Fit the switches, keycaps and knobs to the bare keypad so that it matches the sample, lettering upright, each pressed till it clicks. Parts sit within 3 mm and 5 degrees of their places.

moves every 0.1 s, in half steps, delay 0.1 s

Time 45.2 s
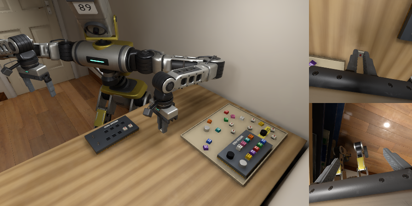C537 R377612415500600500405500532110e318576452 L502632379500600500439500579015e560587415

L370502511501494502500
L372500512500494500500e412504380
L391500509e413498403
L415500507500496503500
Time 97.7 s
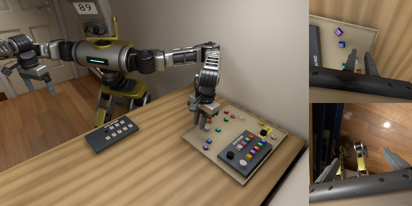C537 R377612415500600500405500532110e318576452 L557630380499600500439500579022e565580452

L629500490499504498500e501500492
L629502490e502502480
L629502487e504506461
L626502487500502497500
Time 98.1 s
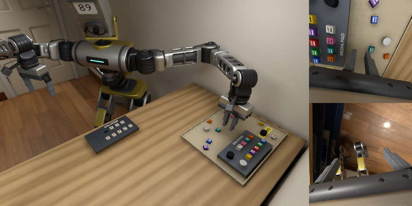C537 R377612415500600500405500532110e318576452 L586630379499600499440500580022e566580448

L615500489500504497500
L605500489
L591502488500502497500
L572504490499502496500
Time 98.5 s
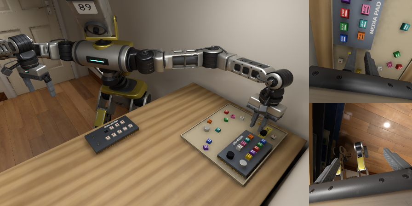C537 R377612415500600500405500532110e318576452 L608629377500600499441500581022e565582434

L558504492498502494500
L556502490498502494500
L542518491499500496500
L522538492501500494500
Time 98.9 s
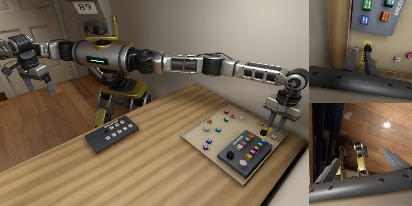C537 R377612415500600500405500532110e318576452 L621630377502600497442503582022e562585419

L513530494499502493500
L505520496
hold
hold
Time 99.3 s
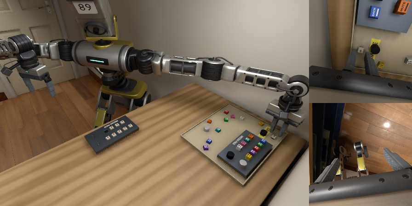C537 R377612415500600500405500532110e318576452 L624636376505600497443505582022e562585419

L499500498
hold
hold
L500506500
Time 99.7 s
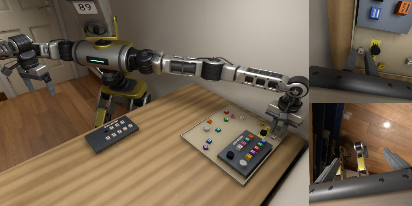C537 R377612415500600500405500532110e318576452 L623636376505600497443505582022e562585419

L500512500
L500516500
L500518500498500501493
L500514500
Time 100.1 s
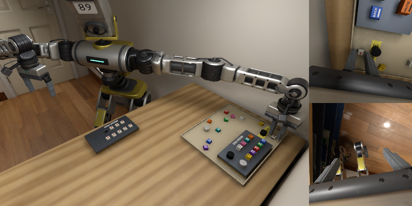C537 R377612415500600500405500532110e318576452 L623639376505600497443505582015e562586419

L500510500
hold
L500502500501500502492
L500500500501500502492
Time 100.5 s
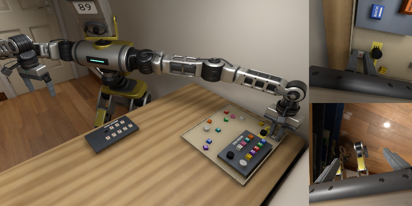C537 R377612415500600500405500532110e318576452 L624640376505600497443505582015e561586418

L499500498500500500493
hold
hold
hold
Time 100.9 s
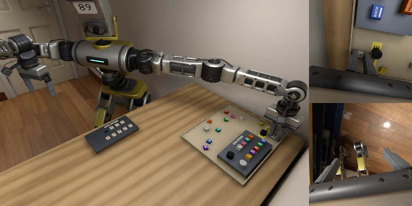C537 R377612415500600500405500532110e318576452 L623640376505600497443505582015e562586418

L500496500
L497480500
L493462501501500502500
L470450501504498505500
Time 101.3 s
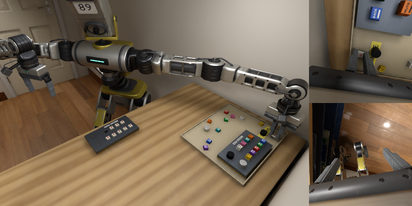C537 R377612415500600500405500532110e318576452 L622634376504600497443504582015e562585419

L444448502505498509500
L431464505
L423486504
L419500505
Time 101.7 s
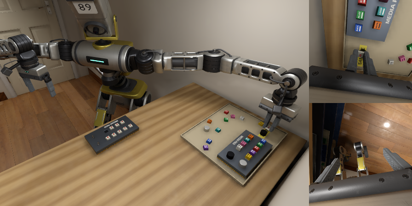C537 R377612415500600500405500532110e318576452 L609628376501600500442501581015e565580434

L409502505500498503500e506490557
L387502504e501492558
L370500506500498503500e499490552
L366500507e498490538
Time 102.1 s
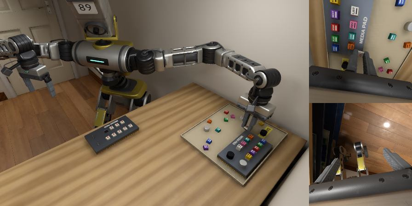C537 R377612415500600500405500532110e318576452 L581628378501600499441501581015e565577447

L367502505501496504500e498494523
L367502505e499500511
L367500505501498502500e501504502
L367500505501498502500
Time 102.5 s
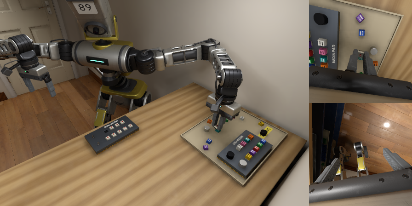C537 R377612415500600500405500532110e318576452 L552628379501600499439501579015e565576450

L367500505
L367502505501498502500
L367502505500496503500
L367502505
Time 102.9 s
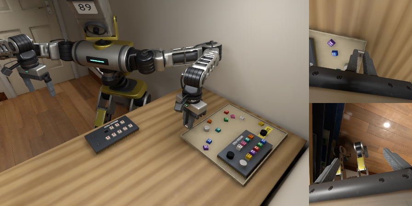C537 R377612415500600500405500532110e318576452 L527628380501600499438501578015e565578441

L366500507501498502500
L367500505
L369502504501498502500
L369502504e440552360
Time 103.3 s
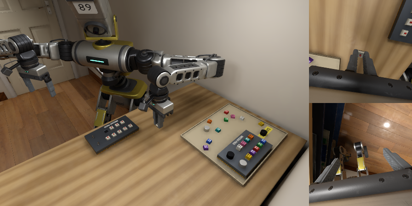C537 R377612415500600500405500532110e318576452 L498628381500600500437500578015e560587415

L370500506500496500500e416542362
L369498507
L370500506500498503500e387510391
L373500506500498503500e389478412
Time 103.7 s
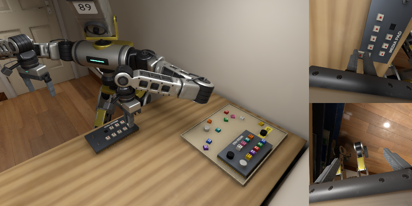C537 R377612415500600500405500532110e318576452 L469628382500600500435500576015e538593386

L390504505e403468435
L420512503e429478460
L453518502501498502500e461500480
L480522501
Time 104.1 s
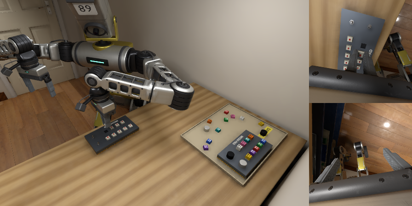C537 R377612415500600500405500532110e318576452 L451630383500600500435500576015e521589376

L496522498
L502512499
hold
hold
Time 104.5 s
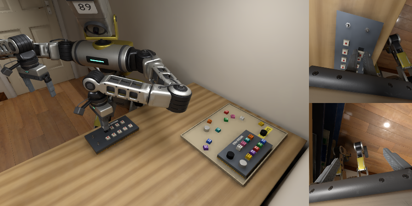C537 R377612415500600500405500532110e318576452 L450633383500600500434500575015e521591376

hold
L498508501
L497518500
L497520500
L500518500
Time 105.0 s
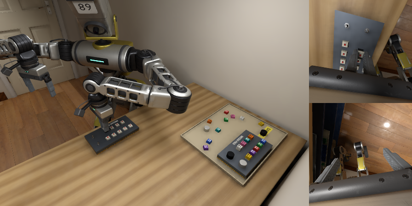C537 R377612415500600500405500532110e318576452 L450636383500600500434500575015e521592376

L501514502
L500510500
L500510500
L499516498
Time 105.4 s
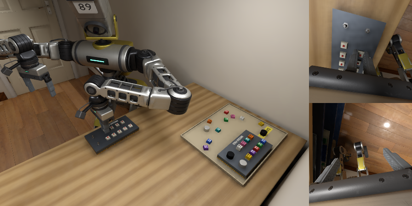C537 R377612415500600500405500532110e318576452 L450638383500600500434500575015e521593376

L499518498
L499516498
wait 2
L499508498
L499500498500500500510
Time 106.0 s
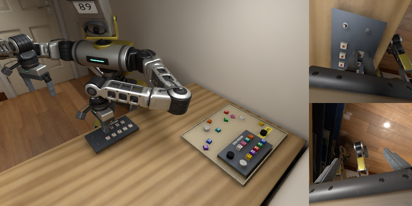C537 R377612416500600500405500532110e318576452 L450639383500600500434500576015e521594376

L499498498498500501507
hold
L499498498500500500500
L500496500
